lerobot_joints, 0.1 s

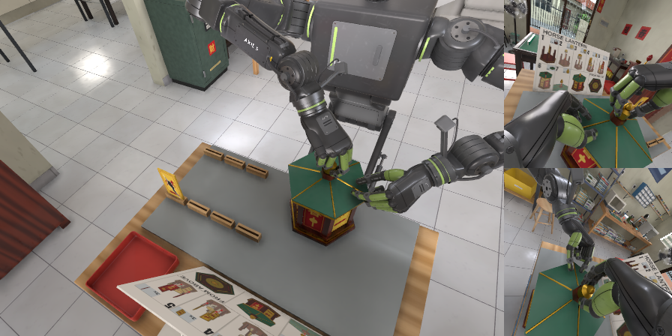R joints 119 21 -111 104 103 -37 18, 442 60 225, 1 3 -100, 45 89 3, 19, tips 15 29 124, 24 62 125, 7 64 125, -10 42 57, -22 41 51. L joints 61 74 -71 125 76 -22 73, 442 133 186, -1 -85 -52, -100 1 1, 9, tips 16 -30 125, 15 -63 125, 6 -44 74, -10 -40 66, -21 -39 60. Torso joints 407. Base. Camera 876 152 732, -53 -37 -76, -50 86 -8
{"right_j1.pos": 118.7, "right_j2.pos": 21.3, "right_j3.pos": -111.1, "right_j4.pos": 103.8, "right_j5.pos": 102.6, "right_j6.pos": -37.3, "right_j7.pos": 18.2, "right_grip.pos": 20, "right_thumb_x.pos": 14.5, "right_thumb_y.pos": 28.6, "right_thumb_z.pos": 124.5, "right_index_x.pos": 24.3, "right_index_y.pos": 62.3, "right_index_z.pos": 125.1, "right_middle_x.pos": 6.6, "right_middle_y.pos": 63.6, "right_middle_z.pos": 125.1, "right_ring_x.pos": -10.2, "right_ring_y.pos": 41.6, "right_ring_z.pos": 56.6, "right_little_x.pos": -21.8, "right_little_y.pos": 41.5, "right_little_z.pos": 51.2, "left_j1.pos": 60.6, "left_j2.pos": 73.7, "left_j3.pos": -71.3, "left_j4.pos": 124.8, "left_j5.pos": 75.7, "left_j6.pos": -21.8, "left_j7.pos": 72.6, "left_grip.pos": 9, "left_thumb_x.pos": 15.5, "left_thumb_y.pos": -29.8, "left_thumb_z.pos": 124.8, "left_index_x.pos": 15.1, "left_index_y.pos": -63.2, "left_index_z.pos": 125.5, "left_middle_x.pos": 6.4, "left_middle_y.pos": -43.7, "left_middle_z.pos": 73.9, "left_ring_x.pos": -9.7, "left_ring_y.pos": -40.3, "left_ring_z.pos": 65.7, "left_little_x.pos": -21.2, "left_little_y.pos": -39.2, "left_little_z.pos": 59.8, "t1.pos": 407.2, "forward.pos": 0.0, "left.pos": 0.0, "turn_left.pos": 0.0}

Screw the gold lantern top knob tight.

{"right_j1.pos": 127.8, "right_j2.pos": 15.9, "right_j3.pos": -119.1, "right_j4.pos": 108.3, "right_j5.pos": 89.2, "right_j6.pos": -35.5, "right_j7.pos": 52.3, "right_grip.pos": 5, "right_thumb_x.pos": 16.4, "right_thumb_y.pos": 44.2, "right_thumb_z.pos": 119.9, "right_index_x.pos": 22.3, "right_index_y.pos": 56.4, "right_index_z.pos": 123.2, "right_middle_x.pos": 5.6, "right_middle_y.pos": 56.8, "right_middle_z.pos": 122.1, "right_ring_x.pos": -10.1, "right_ring_y.pos": 42.9, "right_ring_z.pos": 55.7, "right_little_x.pos": -21.4, "right_little_y.pos": 41.5, "right_little_z.pos": 51.1, "left_j1.pos": 60.7, "left_j2.pos": 73.6, "left_j3.pos": -71.3, "left_j4.pos": 124.7, "left_j5.pos": 75.7, "left_j6.pos": -21.8, "left_j7.pos": 72.6, "left_grip.pos": 9, "left_thumb_x.pos": 15.4, "left_thumb_y.pos": -29.9, "left_thumb_z.pos": 124.8, "left_index_x.pos": 14.9, "left_index_y.pos": -63.4, "left_index_z.pos": 125.5, "left_middle_x.pos": 6.3, "left_middle_y.pos": -43.7, "left_middle_z.pos": 74.2, "left_ring_x.pos": -9.7, "left_ring_y.pos": -40.3, "left_ring_z.pos": 65.9, "left_little_x.pos": -20.7, "left_little_y.pos": -39.3, "left_little_z.pos": 59.2, "t1.pos": 407.2, "forward.pos": 0.0, "left.pos": -0.1, "turn_left.pos": 0.0}
